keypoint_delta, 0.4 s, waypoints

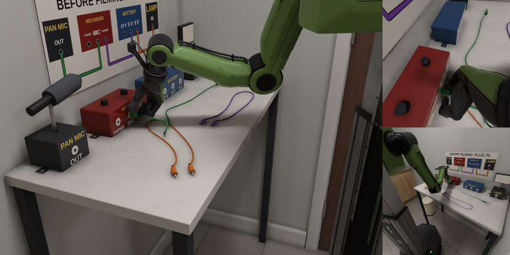R -174 384 946, -59 77 -25, 34 52 79, 10, tips 18 29 106, 17 66 108, 6 43 74, -10 41 65. Base. Camera 419, -1 41 91, 100 2 0

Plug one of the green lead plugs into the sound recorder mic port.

R526468490499498497503503504t500497500i500502500m500500500r500500501 B500500500
